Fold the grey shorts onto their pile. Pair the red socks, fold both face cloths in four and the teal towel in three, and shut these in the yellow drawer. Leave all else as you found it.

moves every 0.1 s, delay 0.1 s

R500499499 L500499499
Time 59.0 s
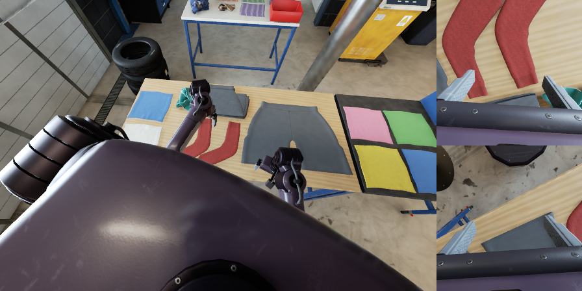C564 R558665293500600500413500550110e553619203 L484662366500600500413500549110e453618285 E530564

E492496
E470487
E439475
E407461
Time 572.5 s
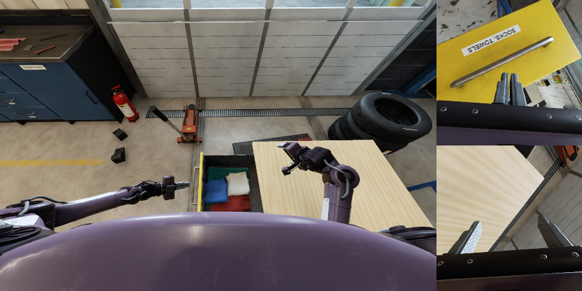C557 R581650334499583556436457563091e567620222 L463695312585544529498449586003e390594257 E500558

L511501500500501500500
L515500500
L516500500
L515500499
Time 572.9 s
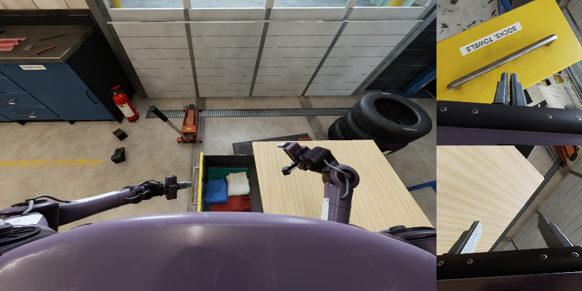C557 R581650334499583556436457563091e567620222 L468695312586544528498449586003e392595257 E500558

L513499499
L512499499
L510500499
L509500499
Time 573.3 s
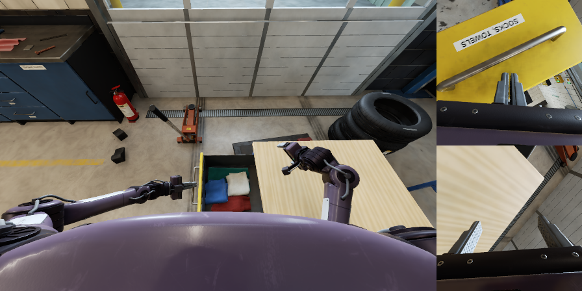C557 R581650334499583556436457563091e567620222 L473696312585544528498449586003e394597258 E500558

L509499499
L510499499
L512499500
L517499500
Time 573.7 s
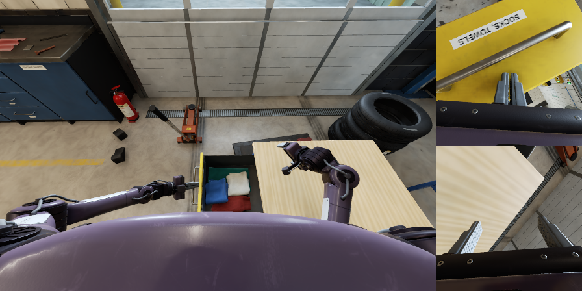C557 R581649334499583556436457563091e568620223 L477696312585544528498449586003e395598258 E500558

L519499499
L522499499
L523499499
L526499499
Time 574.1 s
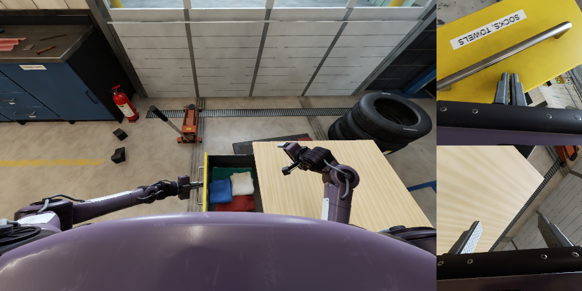C557 R581650334499583556436457563091e568620222 L484696313585544528498449586003e397600259 E500558

L527499499
L529499499
L529499499
L528499499
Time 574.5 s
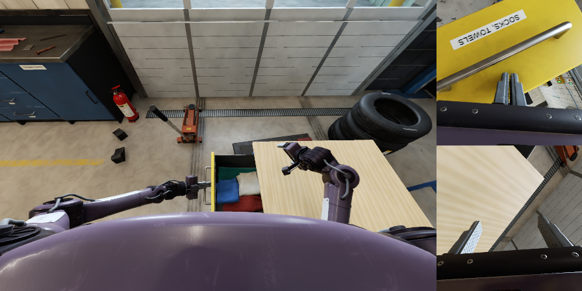C557 R581650334499583556436457563091e568620222 L496696313585544528498449586003e402603260 E500558

L528499499
L528498499
L528498498
L528498498
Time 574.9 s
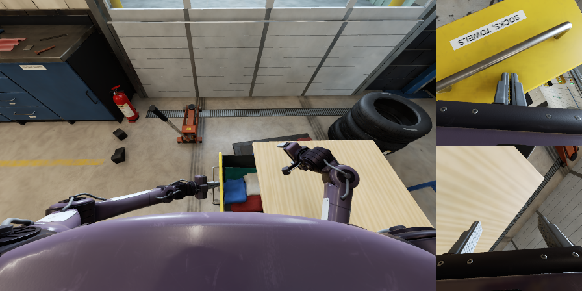C557 R581650334499583556436457563091e567620222 L507696313585544528498449586003e408607262 E500558

L528499498
L528499498
L528499498
L528499498e517506507
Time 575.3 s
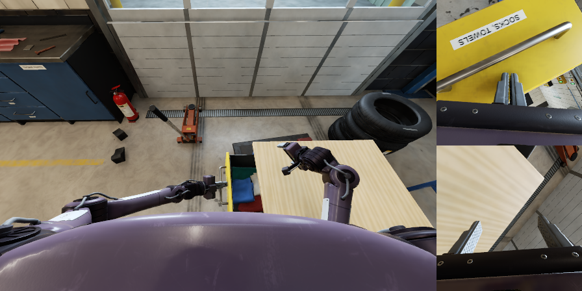C557 R581650334499583556436457563091e567620222 L516696313585544528498449586003e414610263 E500558

L528499498
L528498498
L528498498
L528499498
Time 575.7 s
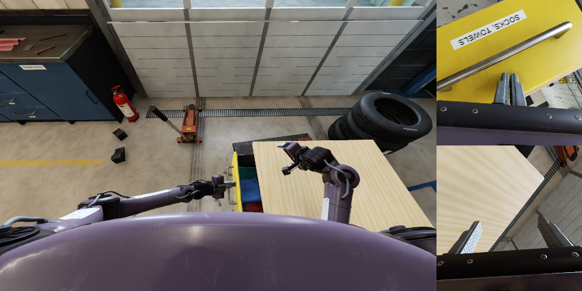C557 R581649334499583556436457563091e567620222 L527695313585544528498449586003e421612265 E500558

L528499498
L526499498
L523499498
L521499498
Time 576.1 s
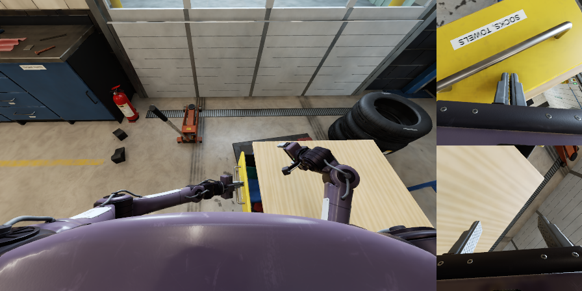C557 R581649334499583556436457563091e567620222 L538696313585544528498449586003e429614266 E500558

L518499498
L515498498
L513498498
L511498497
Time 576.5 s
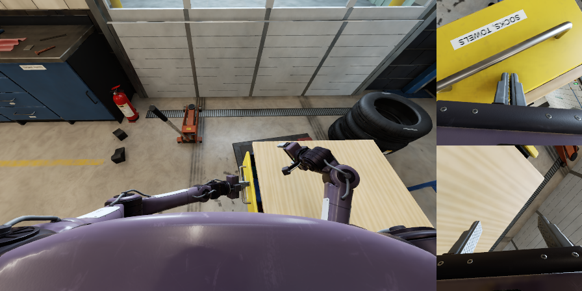C557 R581650334499583556436457563091e567620222 L544696313585544528498449586003e434615266 E500558

L508499497
L505499498
hold
hold
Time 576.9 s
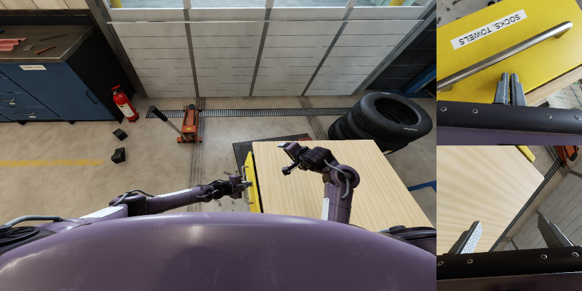C557 R581649334499583556436457563091e567620222 L547695313585544528498449586003e436615266 E500558

hold
L503498498
L505498498
L507498498
L507498498501500499500
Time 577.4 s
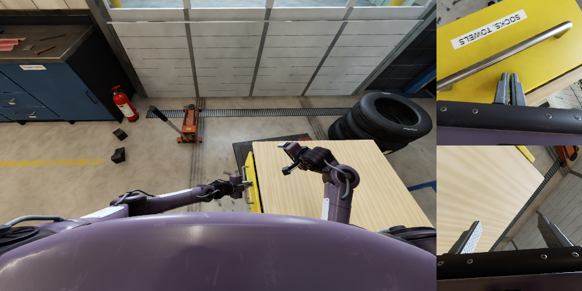C557 R581650334499583556436457563091e567620222 L548695313585544528498449586003e437615266 E500558

L507498498
L507498498
L506498498
L506498498
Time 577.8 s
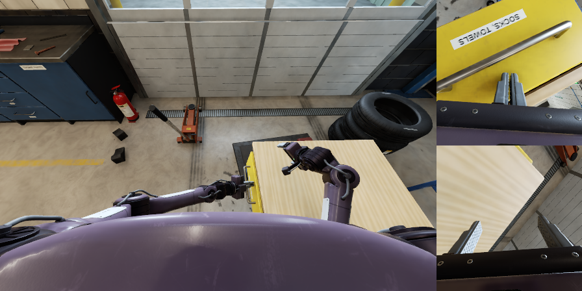C557 R581649334499583556436457563091e567620222 L550695313585544529498448585003e438616266 E500558

L507498498
L507498498
L506498498
L505498498
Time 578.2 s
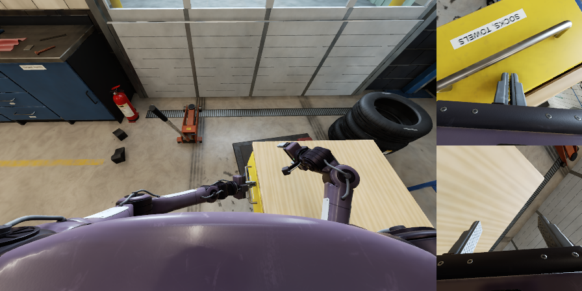C557 R581650334499583556436457563091e567620222 L552695313585544529498448585003e440616266 E500558

L505498498
L505498498
L506498498
L506498498
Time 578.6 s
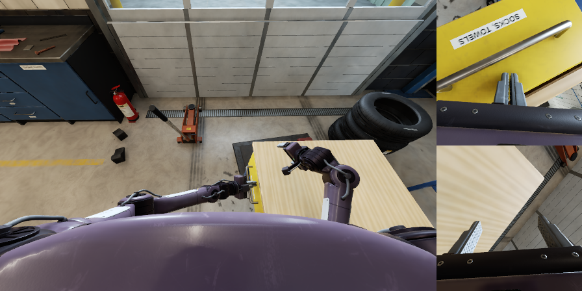C557 R581649334499583556436457563091e567620222 L553695313585544529498448585003e442616266 E500558

L505498498
L504499498
hold
L503499498
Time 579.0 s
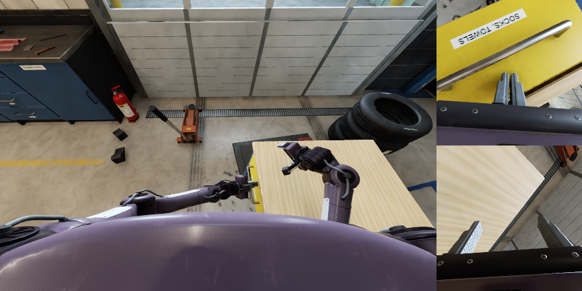C557 R581650334499583556436457563091e567620222 L554695313585544529498448585003e443616267 E500558

L504499498
L504499498
L504499498
L504499498
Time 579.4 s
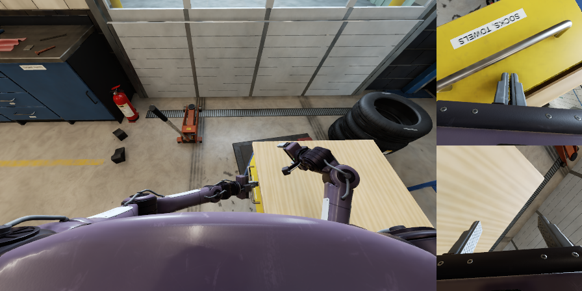C557 R581650334499583556436457563091e567620222 L556695313585544529498448585003e444616267 E500558

hold
L503499498
L503499498
L504499498
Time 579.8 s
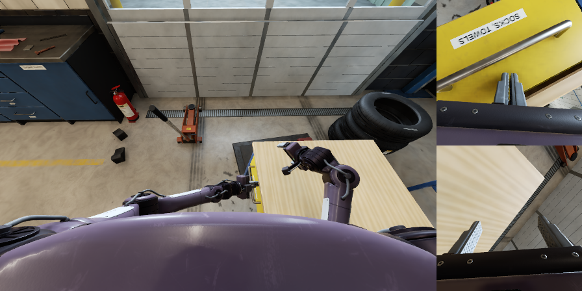C557 R581649334499583556436457563091e567620222 L556695313585544529498448585003e445616267 E500558

L504499498
hold
L503499498
L504499498
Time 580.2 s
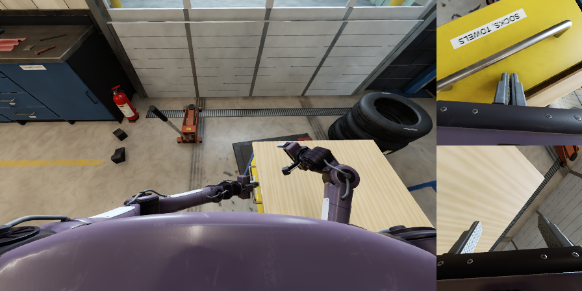C557 R581650334499583556436457563091e567620222 L557695313585544529498448585003e446616267 E500558

L504499498
L505499498
L506499498
L507499498
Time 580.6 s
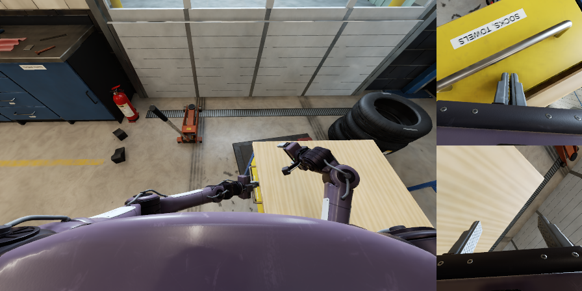C557 R581649334499583556436457563091e567620223 L558695313585544529498448585003e447616267 E500558

hold
L500499499500500500500
hold
hold
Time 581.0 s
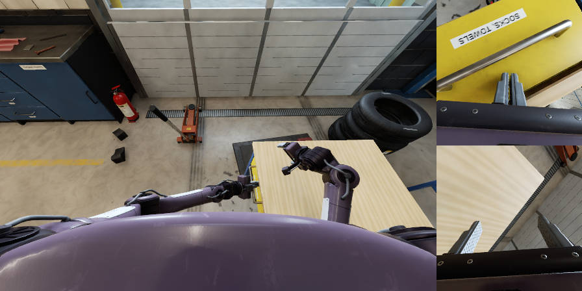C557 R581650334499583556436457563091e567620222 L557695313585544529498448585003e445616267 E500558

hold
hold
hold
L493498497500501500505
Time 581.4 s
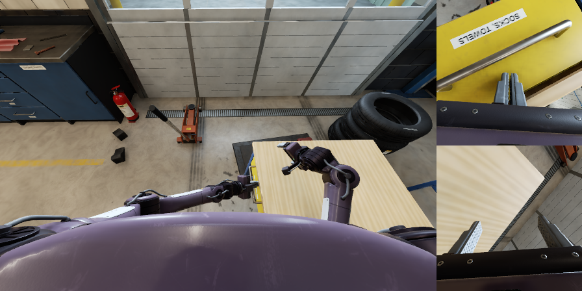C557 R581649334499583556436457563091e567620223 L557695313585544529498448585003e446616267 E500558

L483498497500501500507
L470497497
L462495496499500500515
L460494496
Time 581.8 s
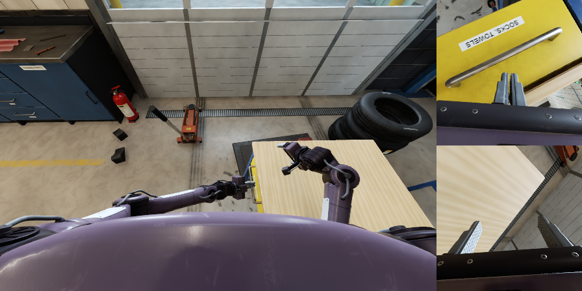C557 R581650334499583556436457563091e567620222 L546694312585544528499449586011e433615266 E500558

L461493497500500500521
L462492497500499501500
L462491497499499501514
L462491496499498501500
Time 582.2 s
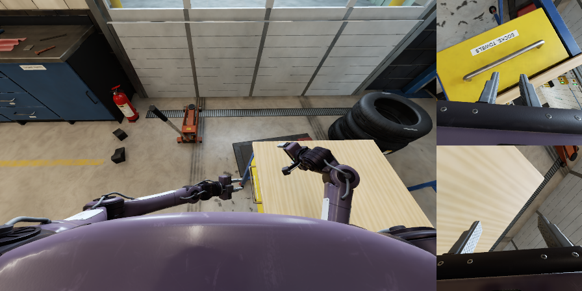C557 R581650334499583556436457563091e567620222 L529690311584546529498449586046e417611263 E500558

L462489496500498501514
L463487496500499501500
L463486497500499501514e469481496
L463486497499498501500
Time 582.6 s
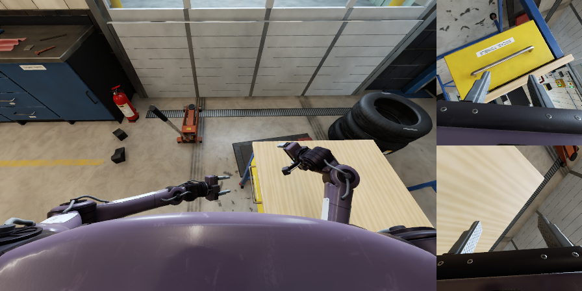C557 R581649334499583556436457563091e567620223 L510684309582548531497450587073e403604260 E500558

L465485497499498501507
L472487496500499501500
L480490497500499501500
L490495499
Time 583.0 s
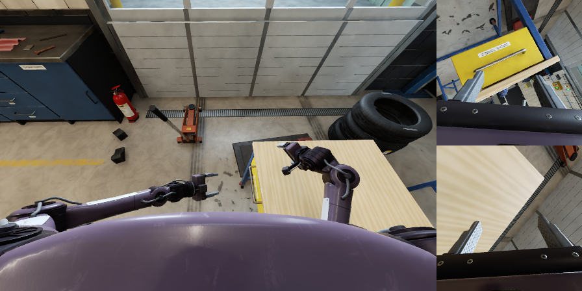C557 R581649334499583556436457563091e567620223 L499679309580550532496451587080e393597256 E500558

hold
hold
hold
E498500
E486497
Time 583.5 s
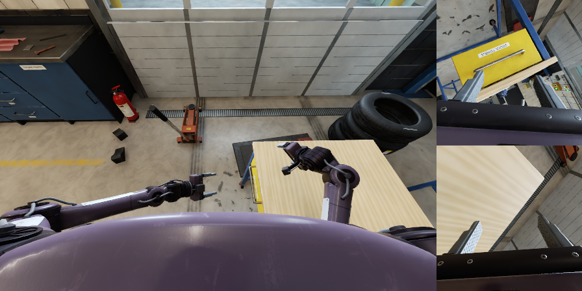C557 R581649334499583556436457563091e567620223 L499679309580550532496451587080e392596256 E500558

E462491
E431484
E401477
E376471
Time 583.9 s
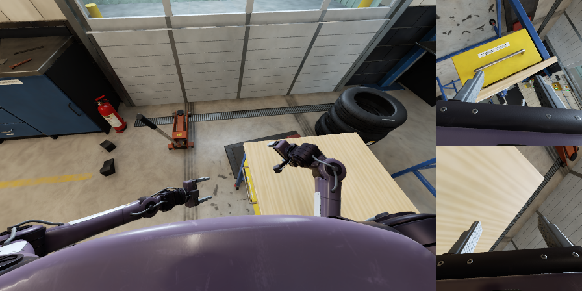C555 R560650347489583554425457550091e568620234 L484680306573550547479451584080e390597234 E489555

E357466
E346464
E345464
E353465
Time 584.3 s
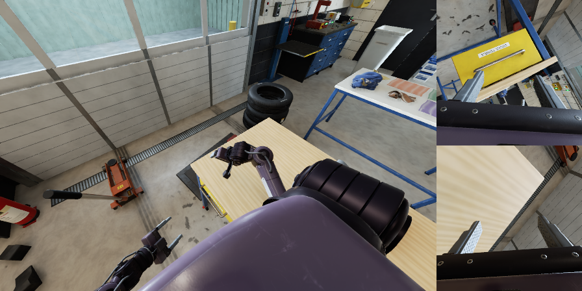C546 R482653357459583537410457496091e554623271 L445683279532550581434451556080e410600166 E453547

E369469
E393475
E423482
hold
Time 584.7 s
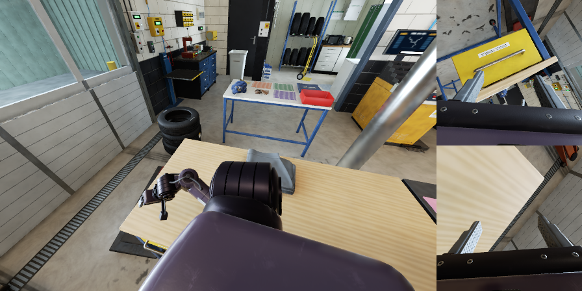C538 R414656322445583508428457446091e522626291 L427686237481550584414451509080e462603124 E419539

hold
hold
hold
hold
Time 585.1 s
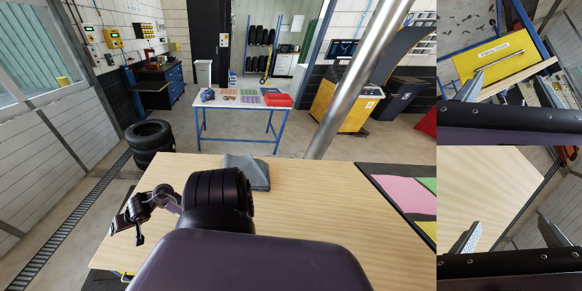C537 R408656316445583504431457441091e518626292 L427686232475550583413451504080e470603121 E415538

hold
hold
hold
hold
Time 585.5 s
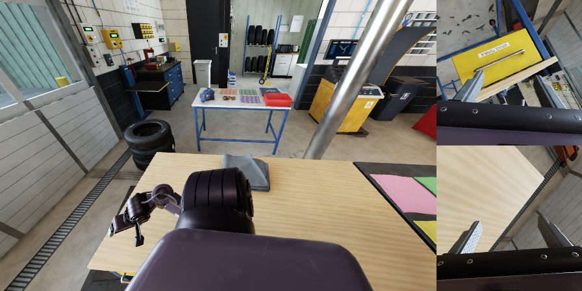C537 R408656316445583504431457441091e518626292 L427686232475550583413451504080e470603121 E415538

hold
hold
hold
hold
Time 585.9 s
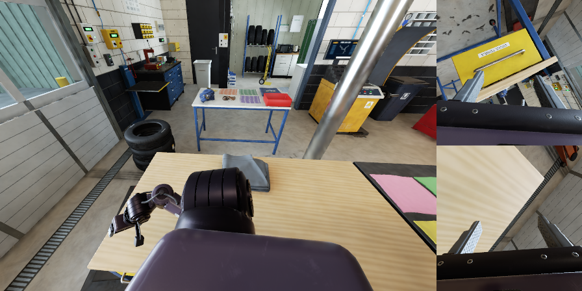C537 R408656316445583504431457441091e518626292 L427686232475550583413451504080e470603121 E415538

done
